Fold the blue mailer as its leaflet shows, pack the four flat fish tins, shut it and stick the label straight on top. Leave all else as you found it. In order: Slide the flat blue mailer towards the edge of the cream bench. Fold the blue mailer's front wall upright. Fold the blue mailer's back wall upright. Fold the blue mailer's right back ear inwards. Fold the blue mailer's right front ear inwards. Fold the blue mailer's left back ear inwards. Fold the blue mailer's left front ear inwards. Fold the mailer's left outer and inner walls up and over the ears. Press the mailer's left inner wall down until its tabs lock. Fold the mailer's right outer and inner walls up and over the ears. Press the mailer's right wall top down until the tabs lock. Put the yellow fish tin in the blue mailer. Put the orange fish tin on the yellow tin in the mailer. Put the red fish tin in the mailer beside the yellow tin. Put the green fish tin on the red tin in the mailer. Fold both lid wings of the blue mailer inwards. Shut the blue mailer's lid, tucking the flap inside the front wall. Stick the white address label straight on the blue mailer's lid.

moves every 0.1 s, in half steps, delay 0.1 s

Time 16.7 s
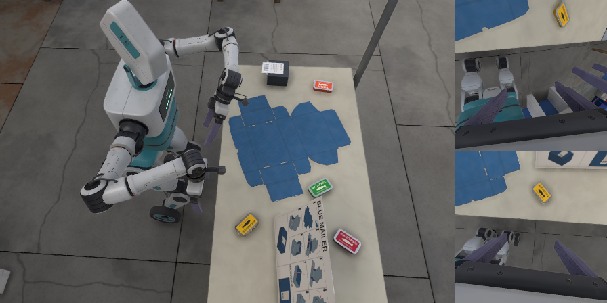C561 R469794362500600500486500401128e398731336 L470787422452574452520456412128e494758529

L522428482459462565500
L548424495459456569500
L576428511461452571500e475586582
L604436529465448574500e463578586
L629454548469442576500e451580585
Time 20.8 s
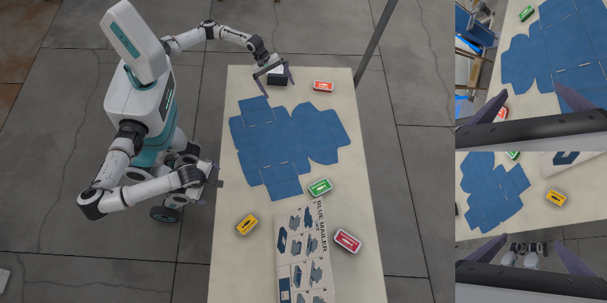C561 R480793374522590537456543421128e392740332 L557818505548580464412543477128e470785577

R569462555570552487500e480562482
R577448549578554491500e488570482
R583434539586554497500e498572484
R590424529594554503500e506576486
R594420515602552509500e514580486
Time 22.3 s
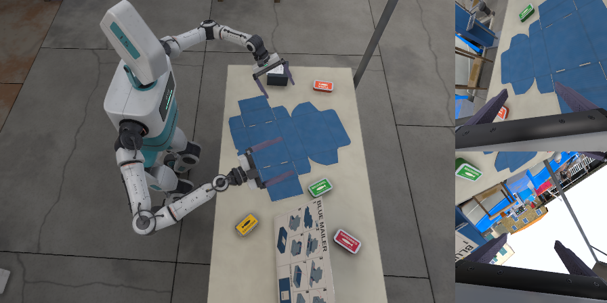C561 R554776394594497534477421557128e426787333 L557818505548580464412543477128e470785577

R535600578547516559500e580482533
R517598574537518556500e576472535
R501594566527518552500e568468535
R489586554517518546500e558466533
R483578540511520542500e552468535
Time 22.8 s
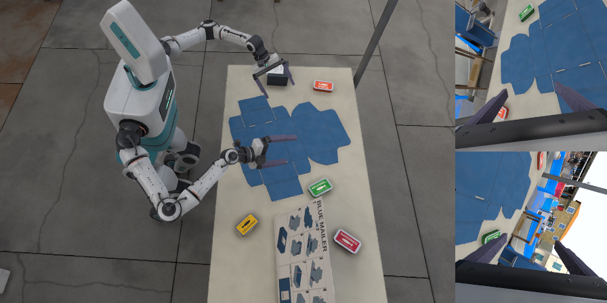C561 R558802414591535524529408526128e446780342 L557818505548580464412543477128e470785577

R480568526506520536500e544464531
R478558516500518530500e536464526
R478546506498518524500e528472522
R480532502498514518500e522476520
R484522500498510512500e516482516
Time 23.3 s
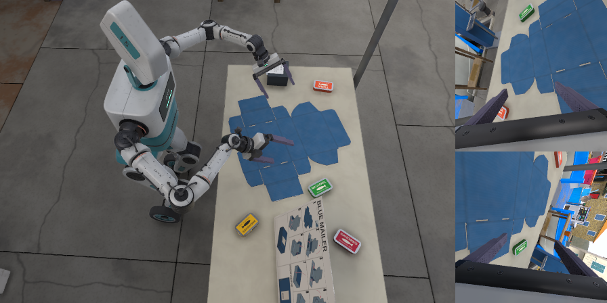C561 R552817418581558509556419516128e455772349 L557818505548580464412543477128e470785577

R492512498498508508500e512488512
R496508500
L500500500
hold
hold
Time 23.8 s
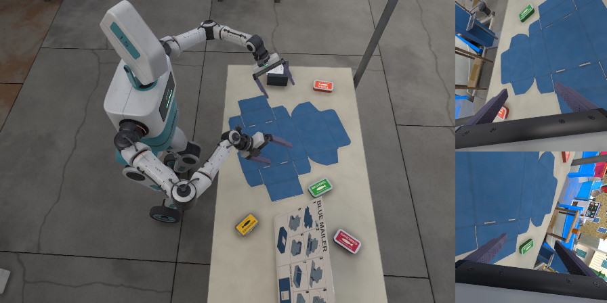C561 R550819418579561506560421515128e456771351 L557818505548580464412543477128e470785577

hold
R536498486500500500475 L504516506500500502470
R572500475500500500460 L510534512500500502460
R586516473500500500460 L514554512500500500460
R586534473500500500460 L512568514500500500460
R584548473500498500460 L512582514500500500460
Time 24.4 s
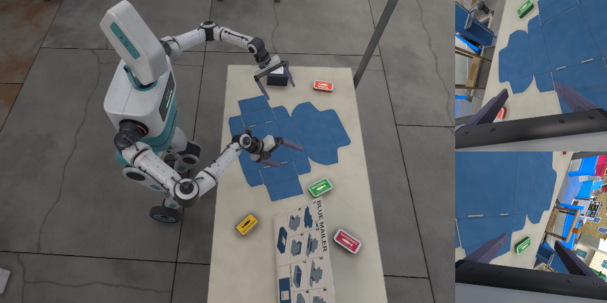C561 R566821412579561506560421515114e461772356 L559827507548580464412542478105e469789577

R580556475500498498467e525522540 L510586514500500500476
R570566477500500498500 L506556508
R558566481
R534544488 L500500500
hold
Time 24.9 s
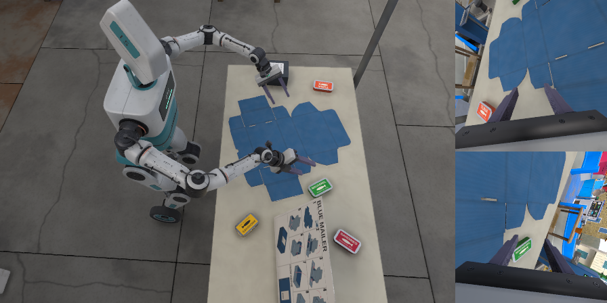C561 R585838406579561506560421515070e467780367 L561841509547580464412542478070e467793577

hold
R500500500
R500506500 L500504500
R498520500 L498518496
R496532498 L496532494
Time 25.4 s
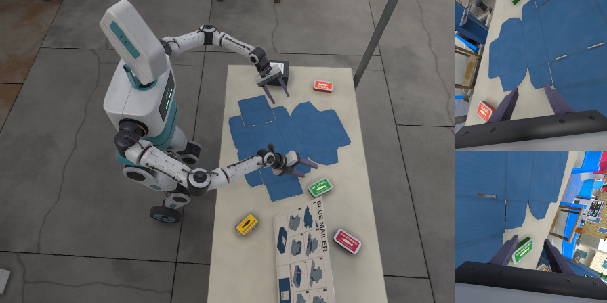C561 R585839406579561506559421515070e467781368 L561842509548580464412542478070e467793577

R496532498 L496532496
R498522498 L500522498
R500512500 L500512500
R500504500
hold
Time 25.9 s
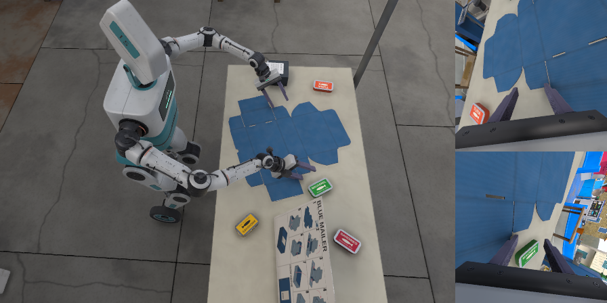C561 R584845405579561506559421515070e467783368 L560848508547580464412542478070e467795576

hold
hold
R486502500 L484500496
R472502500500498500500 L466500492500498500500
R458502499 L452500489
R452502497500496502500 L444502487500496500500
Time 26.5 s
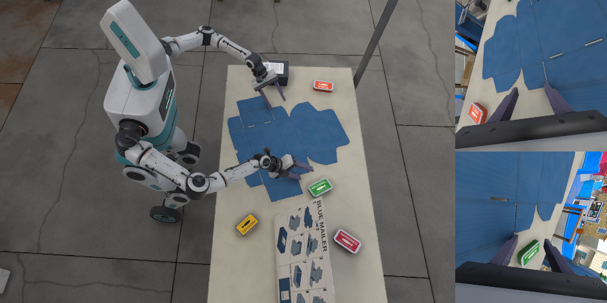C561 R579844405580560507559421516070e464784363 L554848507548580464412542477070e464795579

R448504499500496502500 L440504487
R448504497500496502500 L438504487500498500500
R448506499 L438504487500496500500
R450508497500496502500e474496468 L440504489500496502500
R458508497 L450506491
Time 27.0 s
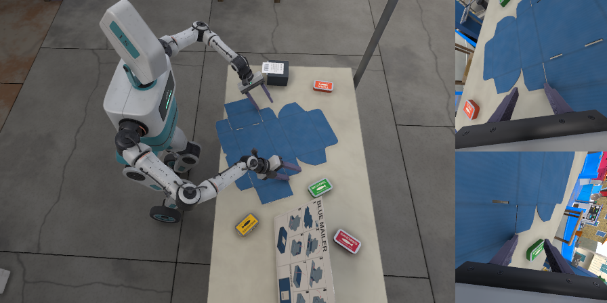C561 R566844405579560510558421518069e456783353 L537848504550580466414543473070e456793585

R468508498500498502500 L462506494500498502500
R482508500 L478506496
R492508500
hold
hold
R500472502502496506500 L504466496498502504500
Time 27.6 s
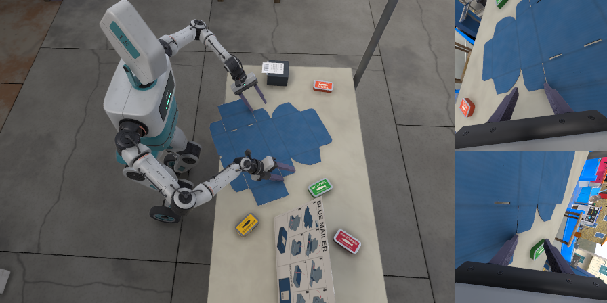C561 R562844405579560510558421518069e454784350 L532848503550580467414542472070e454793587

R498442506504494510500 L506432486494502508500e520476496
R478436516510488516500 L497436450488500514500
R446458529514482524500 L481466412484500522500
R423470541518480526500 L475486394486500522500
R409478549518480526500 L475500390486500518500
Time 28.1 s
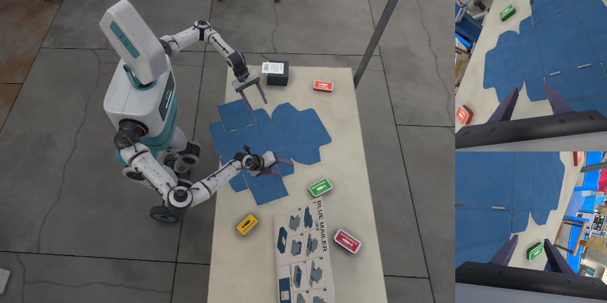C561 R553832410568570524567428519070e450771345 L530836489539582458409528469070e465794578

R399486551518480526500 L473512392486500518500
R395494553518480524500e470490476 L473524396486500520500
R395502553518480522500e472494478 L475538400484500522500
R395508553518480520500 L477548412484502522500
R395512553520480520500 L487532450490502514500
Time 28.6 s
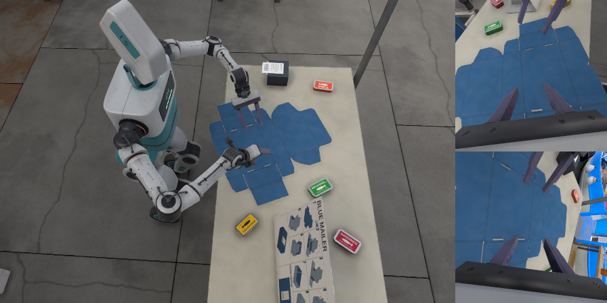C561 R525830424545576547578441521070e442769339 L522843460522582447406504467070e475804561

R395516553520482520500 L496508484
R395520553520482520500
R399526551522480520500e480522490
R405534547524480520500
R411538545524480518500
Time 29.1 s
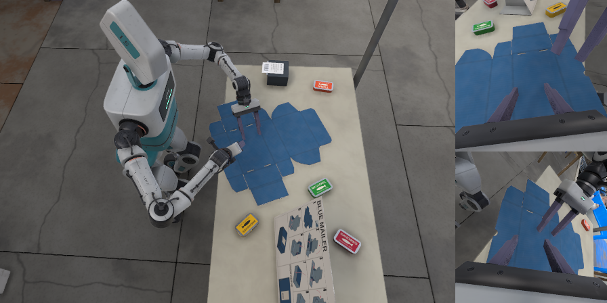C561 R497835438521571567584451526070e436776335 L521845456519581444405500468070e475805559

R421542539526480518500
R438542529526480518500
R466528516516488510500
R490510506
hold
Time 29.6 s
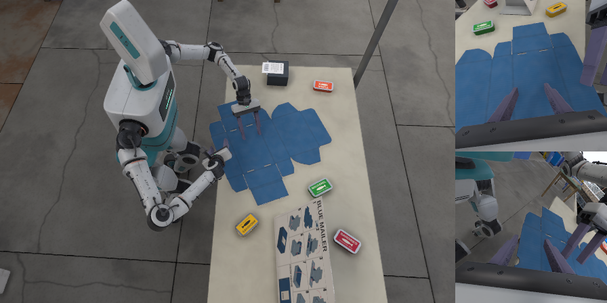C561 R481845446501558582586457529070e433786336 L521845456519581444405500468070e475805559

hold
L500518502
L498534504
L498532502
L500524502
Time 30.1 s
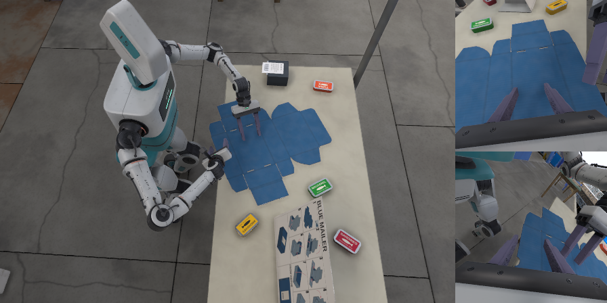C561 R481845446501558581586457529070e433786336 L521850457519581444405500468070e473807560

L500522500
L500520500
L500522500
hold
hold
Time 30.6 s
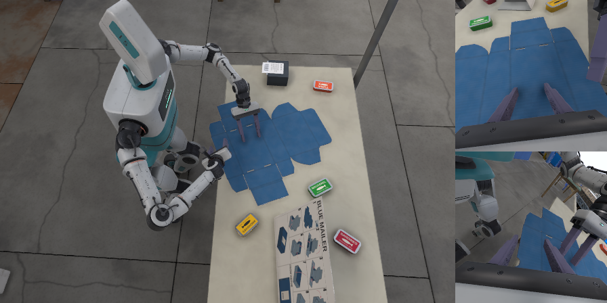C561 R481844446501558581586457529070e433786336 L521852457519580443405500468070e473808560

R512524500
R520546502
R522548504e520520516
R518534504500500502495 Le500500500
R514500502498500504500
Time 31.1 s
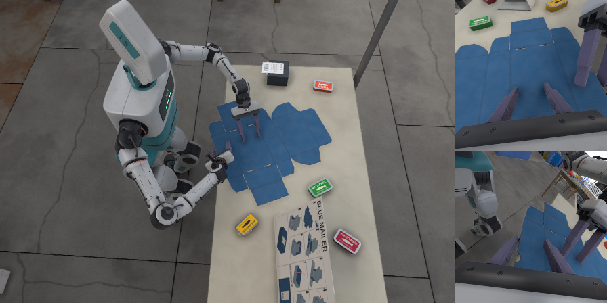C561 R485853447501558581586458529070e437790339 L521852457519580443405500468070e473808560

R510468500496500510480
R512454502494500516500
R524454506492500522466
R542458511492502524500
R548468515490502528479
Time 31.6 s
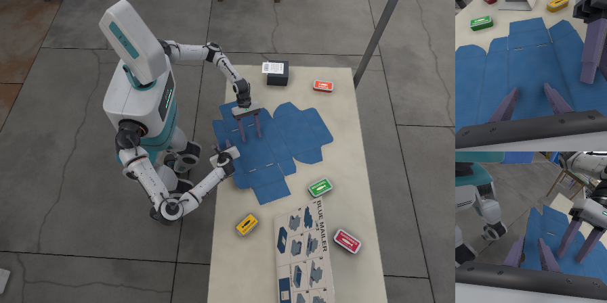C561 R488843448489562577591476533037e445785343 L522851457519580443405500468069e473807560

R554482517490502530500
R552492515490502528495
R528496508492502520500
R506500500496502512500
hold
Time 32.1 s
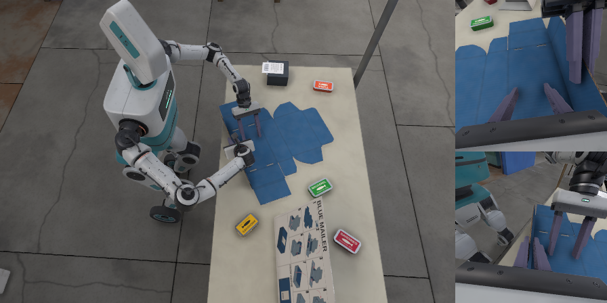C561 R496840451475564572594499533013e457783354 L522852457520580443405500467069e473807560

hold
R504500500500500500488
hold
hold
hold
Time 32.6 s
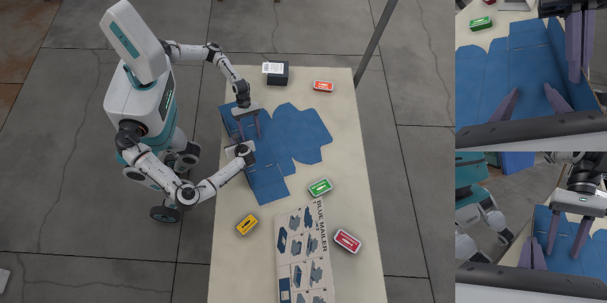C561 R497840451476564573594498533003e457783354 L521852456519580443405500468070e473807560

L510490532
L519460558502498502500
L521438558496496504500
R496502500498500506500 L511444548494494510500
R488504508494500516500e516490516 L506454534488490516500
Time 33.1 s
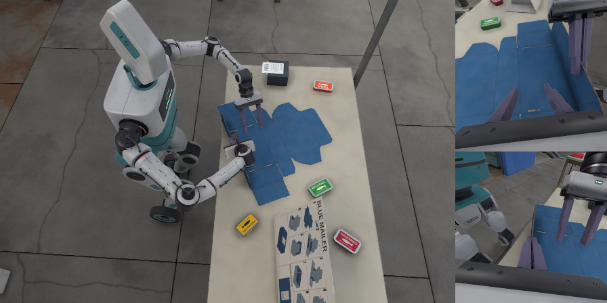C561 R496840451475564572594500533003e457783354 L525841468518580442406495465070e471801568

R478504520490502526500 L498466526482486522500
R472506526488500532500 L494474528482484526500
R472506526488498534500 L494474532482484526497
R468506524490498534500 L494474536482484526500
R466508524490500532500 L493476540482486528500
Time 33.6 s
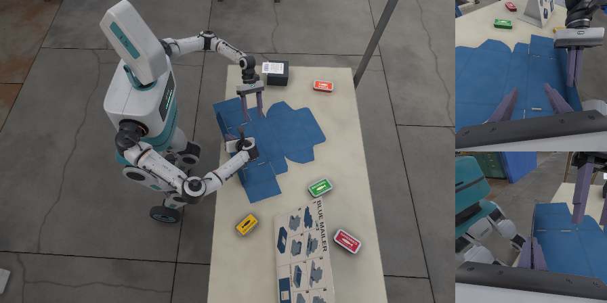C561 R490841456459562567591528530003e464782362 L523833477509572431417467455068e465799576

R466508526490500532500 L491476542482486528500
R464510526488500534500e521506540 L493478544482486528500
R464510524488500532500 L491480548482488528500
R466510522490500530500 L491482550484490530500
R466510524490500532500 L491484550484490530500
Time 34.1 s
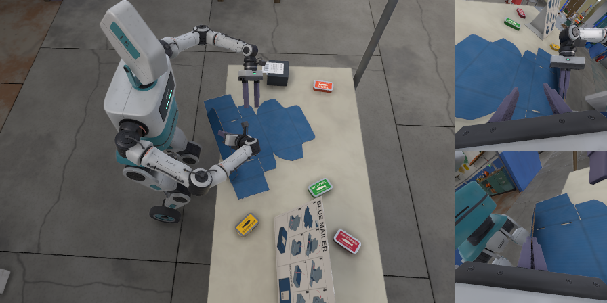C561 R481842463442553562578557525003e468785371 L521826490500560420436439454067e458797583

R470510522490500530500e506532534 L491486550484490530500
R480508514494500518500e500528520 L491488550486490530500
L493490548486490532500
R500502500 L493492548486492532500
L491494546486492532500
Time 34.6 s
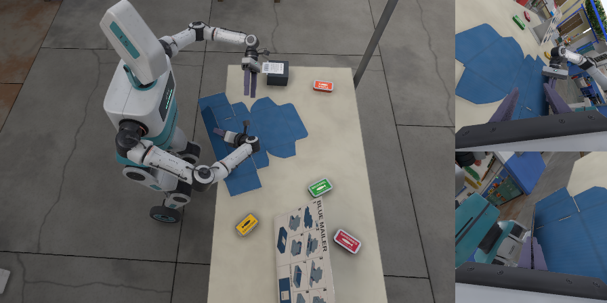C561 R476844466435547560570568522003e469790376 L519823504492546412462417460067e453795586

L491498542486492532500
L494500538486494532500
L496504534488496532500e506502496
L494508530488496534500
L494508526488496534500
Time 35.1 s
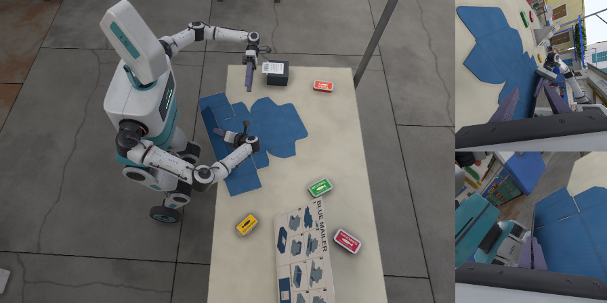C561 R476844466435547560570568522003e469790376 L518823514486530406493405470067e453796586

L496512522490498530500
L498508512494498518500
L500502502498500506500
hold
hold
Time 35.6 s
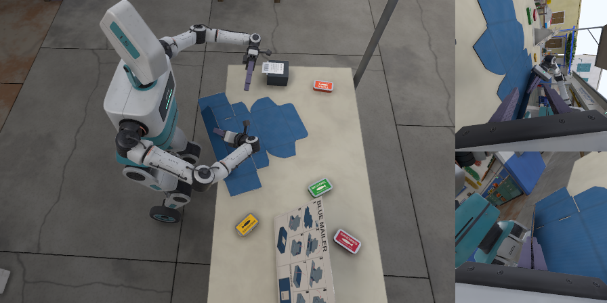C561 R476844466435547560570568522003e469790376 L517825517483523404508403475067e454799584

R502474494510500502500e490514488
R504446486518500506500e486518480
R506434484522500508500e484514478
R506434486524500508500e484522484
R506434484524500508500e486516486
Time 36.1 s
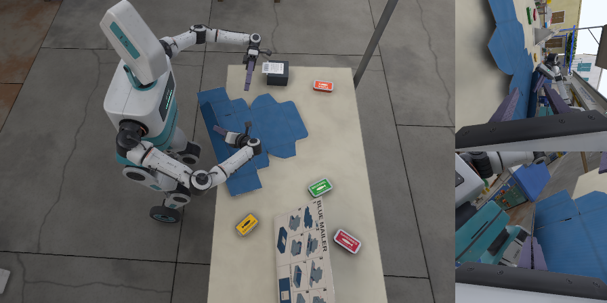C561 R477831463433535566567567532003e466793372 L517825517483523404508403475067e454798584

R504440484522500508500e492506488 L498502496
R504462492514500506500 L494510468
L491518440500500500496
L489520430
L487520432500500500487
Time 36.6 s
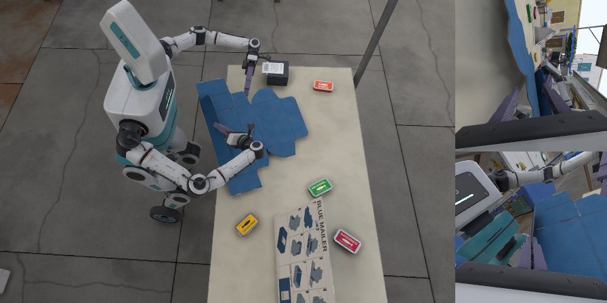C561 R478822461432527569565566538003e465794370 L515828506482523404508403475067e454801583

L489516438
L491512442500498500491
L491512442e504508492
L491510446500500500484
L494500468
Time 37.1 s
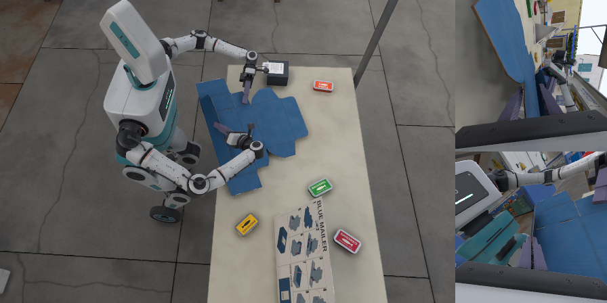C561 R478822461432527569565566538003e465794370 L512831490483523404508403475029e454805581

L498492492500500500484
L500486500
L500486500
L500490500
hold
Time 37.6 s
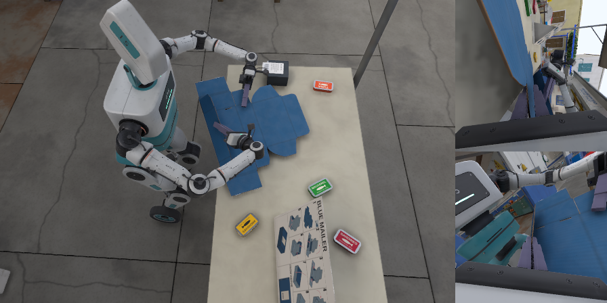C561 R478822461432525569564566540003e465794370 L512829489483523404508403475013e454804581

hold
L500500500500500500487
hold
hold
hold
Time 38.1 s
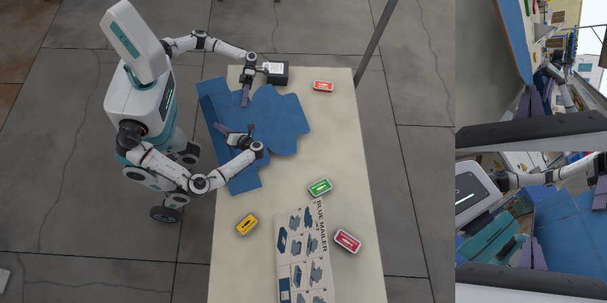C561 R478822461432525569564566540003e465794370 L512829489483523404508403475003e454804581

hold
hold
R504504500498506492500e490508486 L510502496500508486500
R508510500498512486500 L520504492502514472500
R510510498500514484500 L524504488504518468500
R510510500500514482500 L524506490504518466500
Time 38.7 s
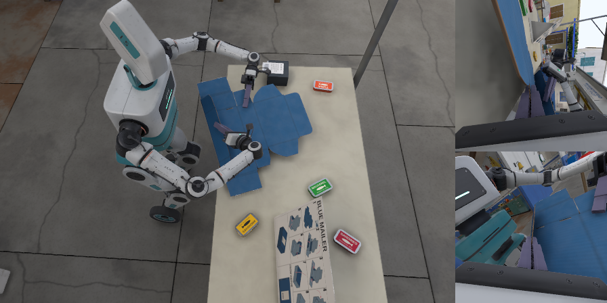C561 R479824461438531572571561535003e462795365 L515829487479527406493404474003e460806576

R510510500498514480500 L522508490502516466500
R510510500498514480500 L522510490502516466500
R510508500498514478500 L522510490502516464500
R510510500498514478500 L520510490502516462500
R508510502498514478500 L520512490500516464500
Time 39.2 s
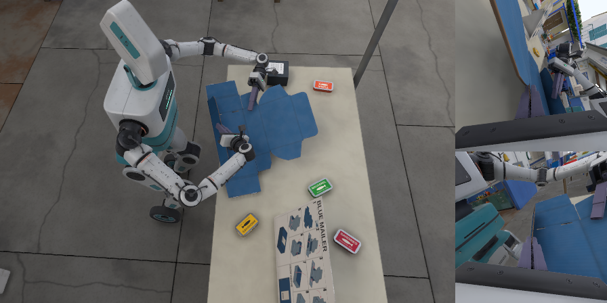C561 R482827462456543579587544524003e456794356 L521831484475535410460411477003e468806568

R510510502498514478500 L520512490500516464500
R510512502498514478500 L518512490500514464500e516492486
R510512502498514478500 L518512490500514462500
R512512502496514480500 L518512488499514462500
R512512502496512480500 L518514488496514464500
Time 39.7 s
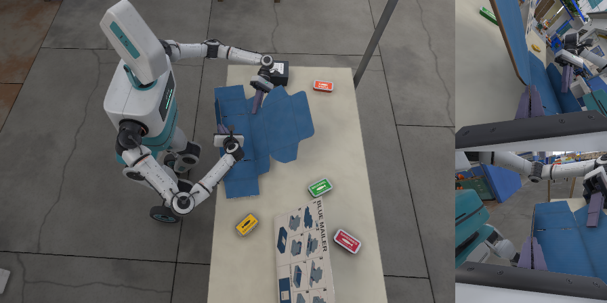C561 R484830463478552582597523511003e450793350 L526834481475543413431430485003e472806563

R512512502496512480500 L518514490496512464500
R512514502496512480500 L518514490496512464500
R514514504496512482500 L518514490496512464500
R514516504494512484500 L516514488495512462500
R514516502494512482500 L516516488495512462500
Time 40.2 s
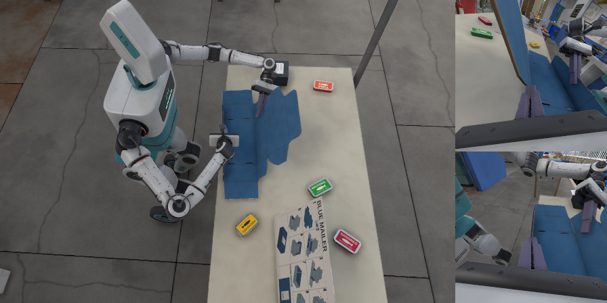C561 R487834464497559581600505500003e447791347 L531838478479547414410456498003e474807559

R514514504494512482500 L516516490494512464500
R514516502494512486500 L516518490492512466500
R516516502494512488500 L516520490492510464500
R516516504494512490500 L516518492490510464500
R516514504494510492500 L514516492490510466500
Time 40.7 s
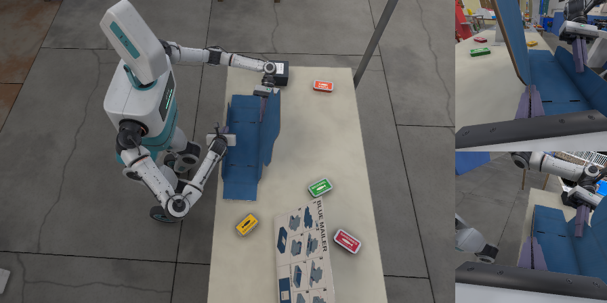C561 R491839465515562577599490490003e448790347 L536843474485547413401488510003e474810555

R510508500496506494500e506494502 L510514496494506478500
R502504498500504498522 L504510500e500500504
L502508500
hold
hold
